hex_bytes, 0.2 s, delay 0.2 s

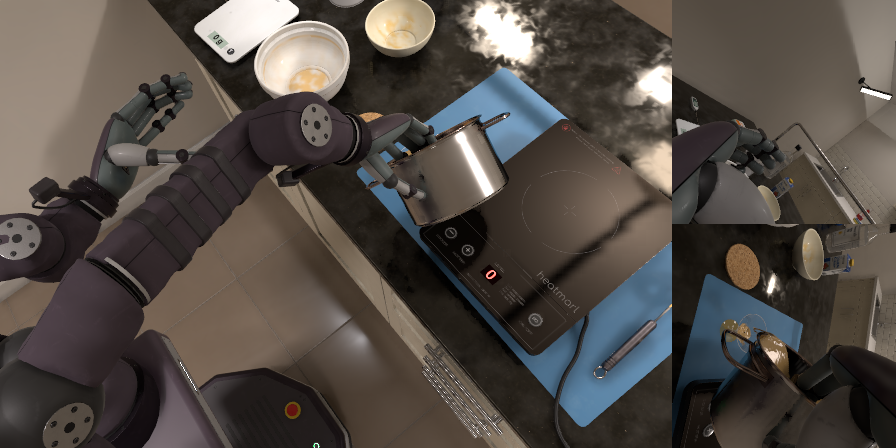R 29 665 345, 59 72 -36, 21 29 93, 0, tips 15 30 139, 20 46 140, 4 45 138, -12 48 136, -28 64 120. L -274 531 402, 94 4 34, 34 2 -94, 114, tips 15 24 137, 21 -109 141, 4 -109 141, -13 -110 136, -28 -111 118. Camera 895, -13 91 40, 99 14 0

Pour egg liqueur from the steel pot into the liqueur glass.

7FC8007F9800800800FFF800800800800800800800800800800800800800800800800800800800800800000800800800800800800800800800800800800800800800
